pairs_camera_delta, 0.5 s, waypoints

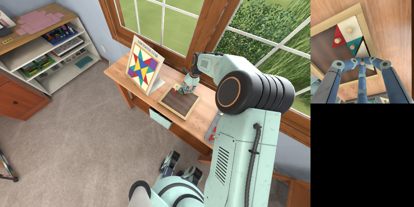R 231 -104 747, 1 45 89, 100 -2 0, 7, tips 0 -11 146, 11 6 146, -10 5 146. Base. Camera 689, 0 -44 -90

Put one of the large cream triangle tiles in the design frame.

position x=-1 y=+3 z=+8 rotation rx=+0.3 ry=-0.2 rz=+0.0 grip=-7 thumb thumb_x=+0 thumb_y=+6 thumb_z=-3 index index_x=-8 index_y=-5 index_z=-4 middle middle_x=+9 middle_y=-5 middle_z=-5 | base forward=+0 left=+0 turn_left=+0.0
